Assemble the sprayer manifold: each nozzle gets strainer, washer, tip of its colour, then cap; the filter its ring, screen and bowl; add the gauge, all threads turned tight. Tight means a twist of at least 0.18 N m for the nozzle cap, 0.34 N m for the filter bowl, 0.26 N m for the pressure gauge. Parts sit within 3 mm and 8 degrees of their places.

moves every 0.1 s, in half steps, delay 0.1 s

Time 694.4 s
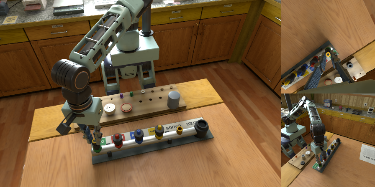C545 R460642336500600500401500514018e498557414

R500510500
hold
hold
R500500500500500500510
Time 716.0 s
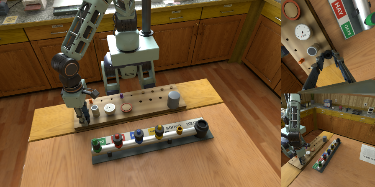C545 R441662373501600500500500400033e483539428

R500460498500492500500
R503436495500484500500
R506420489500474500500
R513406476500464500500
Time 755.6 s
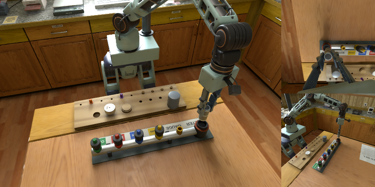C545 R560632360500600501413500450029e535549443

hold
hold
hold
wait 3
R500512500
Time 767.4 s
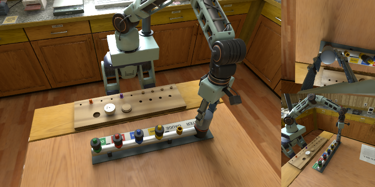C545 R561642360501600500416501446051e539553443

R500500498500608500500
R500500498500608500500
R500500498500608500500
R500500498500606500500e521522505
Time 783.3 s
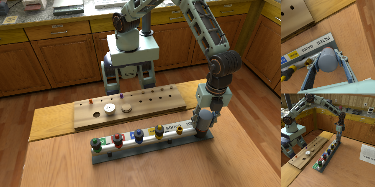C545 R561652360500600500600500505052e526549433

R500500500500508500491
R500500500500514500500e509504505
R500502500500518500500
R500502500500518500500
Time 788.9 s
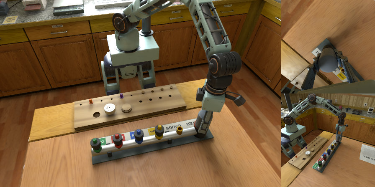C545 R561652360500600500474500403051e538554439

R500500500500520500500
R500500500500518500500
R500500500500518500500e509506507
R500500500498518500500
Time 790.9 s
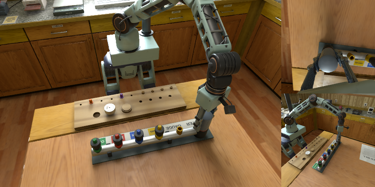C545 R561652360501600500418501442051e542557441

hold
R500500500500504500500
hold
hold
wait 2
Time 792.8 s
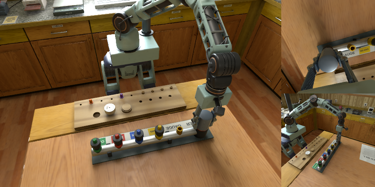C545 R561652360501600500402501480051e545559443

R500500498498518500500
R500500498498518500500
R500500498500520502500
R500500498500520502500
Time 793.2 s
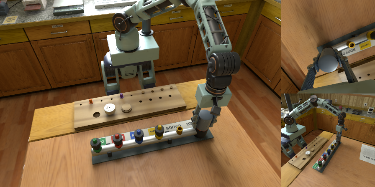C545 R561652360501600500400501494051e545560443

R500500498498520500500
R500500500498520500500
R500500498500520500500e509510505
R500500498500520500500
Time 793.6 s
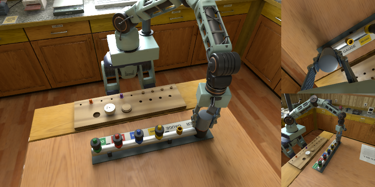C545 R561652360501600500400501508051e546560443

R500500500500518500500
R500500500500518500500
R500500500500520500500
R500500500500520500500
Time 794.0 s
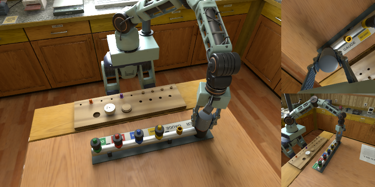C545 R561653360501600500402501522051e547562444

R500500500500520500500
R500500500498520500500
R500500500498520500500
R500500500500520500500
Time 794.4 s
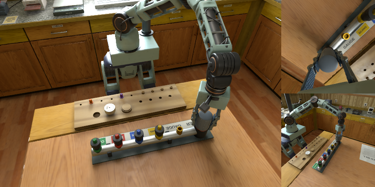C545 R561653360501600500406501535051e548562444

R500500500502520500500
R500500500500520500500
R500500498500520500500
R500500498500520500500
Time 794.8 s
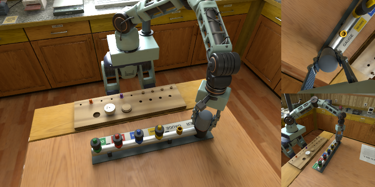C545 R561653360501600500412501548051e548563444

R500500498500520500500
R500500500500520502500
R500500500500520502500
R500500500500520500500
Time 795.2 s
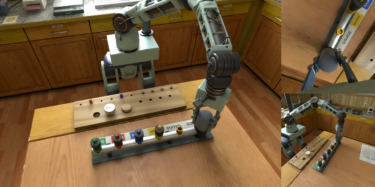C545 R561653360501600500420500560051e549563444

R500500498500520500500
R500500498500520500500e509512503
R500500498500520500500
R500500500498520502500
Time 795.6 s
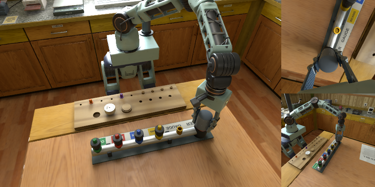C545 R561653360501600500428500570051e550565444

R500500500500498500500
hold
hold
hold
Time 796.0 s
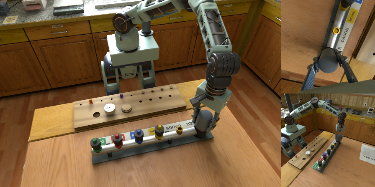C545 R561653360501600500429500570051e550565445

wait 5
R502500502
R503500504500502500500
R505500503500512500500
R505500503500522500500
R504500501500524500500
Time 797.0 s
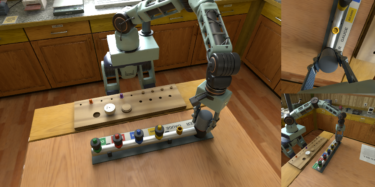C545 R561653360500600500432500573052e550565445

R502500502502522500500
R502500500500516498500
R500500500500510498500
hold
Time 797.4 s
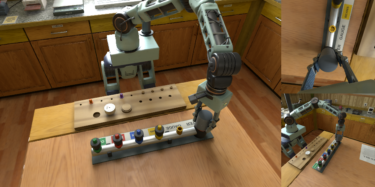C545 R561653360500600500440500580052e550566445

hold
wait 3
R500500500500504500510
hold
hold
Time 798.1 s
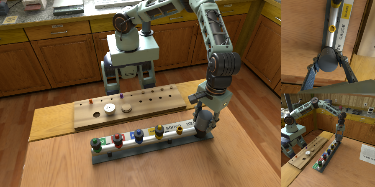C545 R561653360501600501440500580053e550566445

hold
R500500500
hold
hold
hold
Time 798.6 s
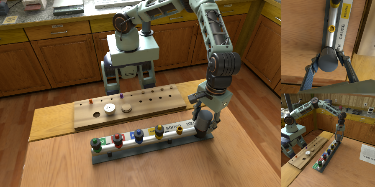C545 R561653360501600501442500581062e550566445

R500482500
R500460500
R500446500e493484505
R500440500e493484505
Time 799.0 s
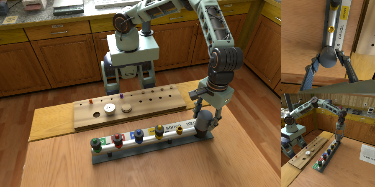C545 R561647360501600500442500581062e549564445

R500438500
R496438501500494500497
R479452505500470500500
R455468511500444500500
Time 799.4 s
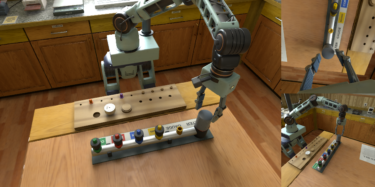C545 R561633360501600500438500578060e547559446

R424480522500434500500e471450523
R397488530500436500500e464442528
R386494536500446500500e458442527
R388496533500454502500
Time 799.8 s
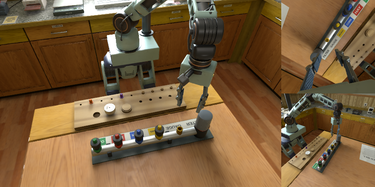C545 R542630365502600500409501542059e540548451

R388498533500450502500
R384498534502440502500
R386498534502438502500e439454509
R384500534500436502500e437458512
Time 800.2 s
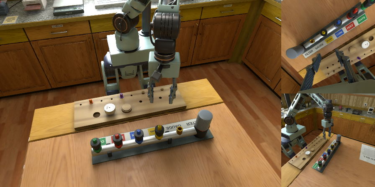C545 R517629373502600500400502502059e527536455

R386500534500436502500
R386502534500436502500
R387510531500436502500
R389520531500434502500
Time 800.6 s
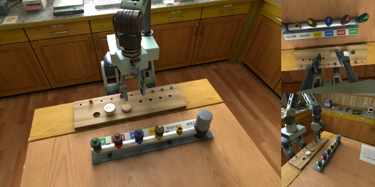C545 R491630380501600500411501454059e512527458

R397538530500424502500e453492487
R407558528500416502500e464502473
R434572520500422502500e476510461
R459576512500430500500e483514456
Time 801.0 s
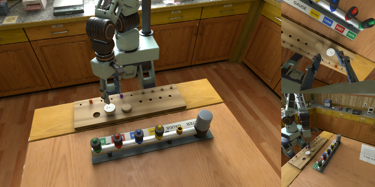C545 R470640386501600500451500413059e500524455

R481560505500448500500
R494540501500468502500
R500518500500486502500
R500506500
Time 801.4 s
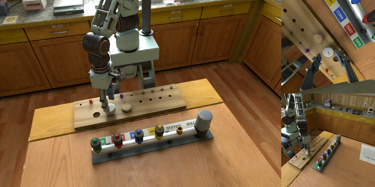C545 R466652387501600501483501402059e498527447

hold
hold
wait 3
R500510500
R500520498
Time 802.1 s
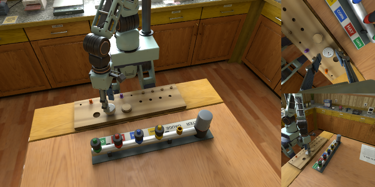C545 R466652387501600500483501401059e498527446

R500524498
R500522498498500500500
R500520500
R500516500
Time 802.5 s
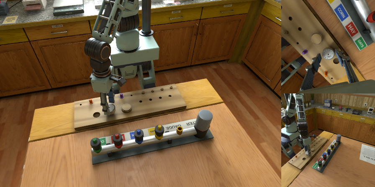C545 R466657386501600500483500401059e498529443

R500510500
R500504500
hold
R500500500500500500485
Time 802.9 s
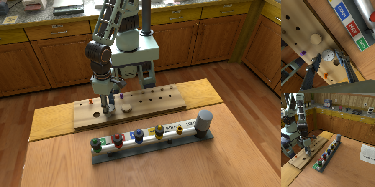C545 R466659386501600500483500401059e498530442

hold
hold
hold
R500500500500500500493
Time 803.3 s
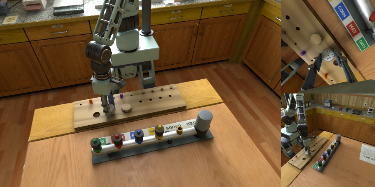C545 R466659386501600500483500401048e498530442

hold
hold
R500480500
R502456500500496500500
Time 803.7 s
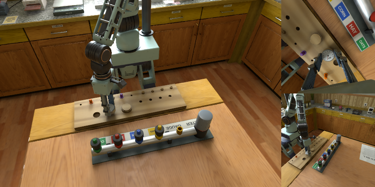C545 R466659386501600500483500401048e498530442

R506430499500484500500
R511412494500468500500e490474554
R528400486502456500500
R549402478502450500500
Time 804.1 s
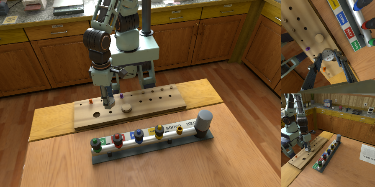C545 R467645386500600499496499400048e496525452

R574416467500446500500
R591438458500448500500
R604462452500450500500
R612480451502454500500
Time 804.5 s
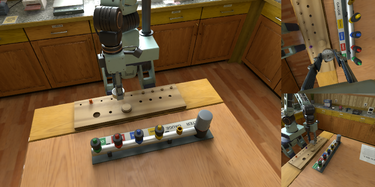C545 R482626379500600500534500406048e495522459

R610494451500460498500
R612500449500460498500e545526463
R610500449500460498500e549530460
R612502449500460498500e546534459
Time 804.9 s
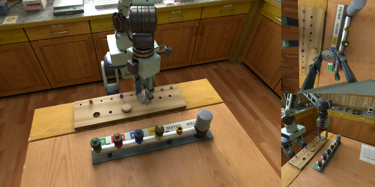C545 R506624369500600501563501422048e504527451

R608510451498460498500e542540457
R602524454498458498500
R583546463500456498500
R557564473500458498500
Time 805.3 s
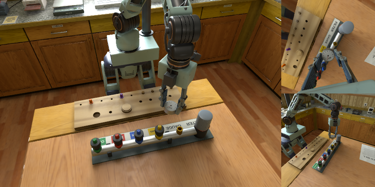C545 R530626358500600501584501446048e514536441

R526558486498470498500
R507540495498484498500
R500520500498492498500
hold
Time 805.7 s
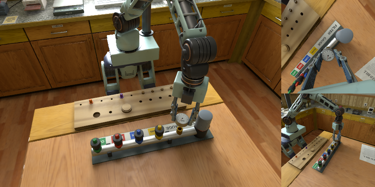C545 R538638355500600500595500467048e518542435

hold
hold
hold
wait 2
R500510502
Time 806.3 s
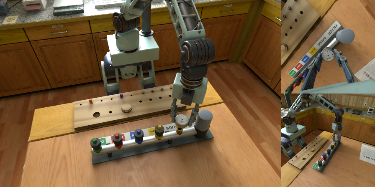C545 R538639355500600500595500469048e517542435

R500520502
R500522500
R500518500
R498516500
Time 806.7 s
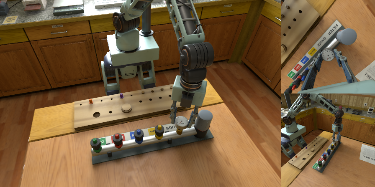C545 R538642355500600500595500469048e518543435

R500514500
R500508500
hold
hold
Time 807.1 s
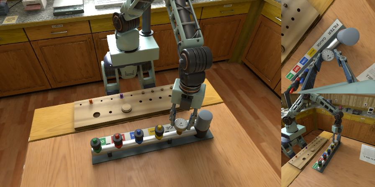C545 R538645355500600500595500469048e518543434

R500502500500530500500e512504502
R500502500500562500500
R500502500500586500500
R500502500500604500500e528512508
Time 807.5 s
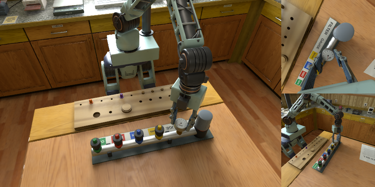C545 R538645355500600500581500441048e520544434

R500500500500612500500
R500500500500610500500
R500500500500612500500e531516507
R500500500500610500500
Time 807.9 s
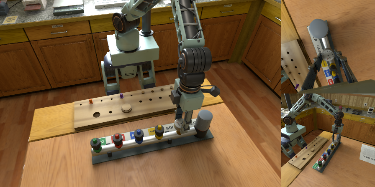C545 R538645355501600500511500401048e525546436

R500500500500612502500
R500500500500608502500
R500500500500610500500e531520505
R500500498500610500500
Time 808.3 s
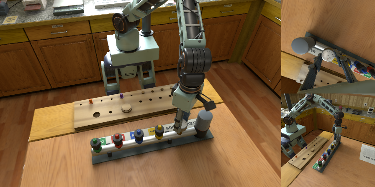C545 R538645355501600500433501426048e531550438

R500500498500610502500
R500500498500610500500e525522506
R500500500498610500500
R500500500498612502500
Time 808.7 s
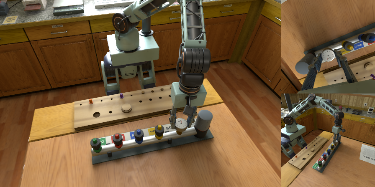C545 R538645355501600501400501501048e538554439

R500500500500612502500e525526504
R498500500500612500500
R498500500500612502500
R500500500500608502500e525528502
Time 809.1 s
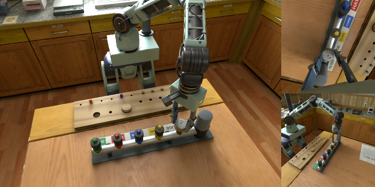C545 R538645355501600500435501576048e542559440

R500500500500608502500
R500500500500612502500
R498500500500612502500e518530499
R498500500500610500500
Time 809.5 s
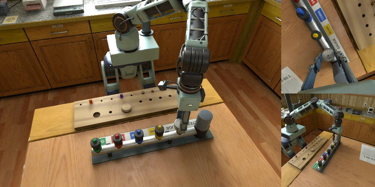C545 R538645355501600500513500599048e547564441

R500500500500612500500
R500500500500608500500e516528498
R500500500500604500500
R500500500500596500500
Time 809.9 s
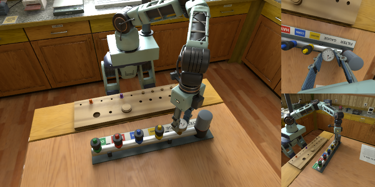C545 R538645355501600500582499557048e550570441

R500500500500574500500
R500500500502548500510e503514495
R500500500502524500500
R498502500500508500500
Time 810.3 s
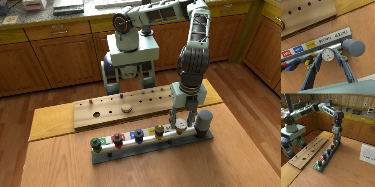C545 R538645355501600501599499513056e552573441

hold
R500500500500494500500
R502500500500470500500
R500500500500440500500
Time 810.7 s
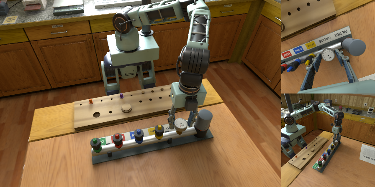C545 R538646355501600500599499516058e552574441

R500500500500414500500e492484499
R500500498500396500500
R500500500500390500500e488478500
R500498500500390500500
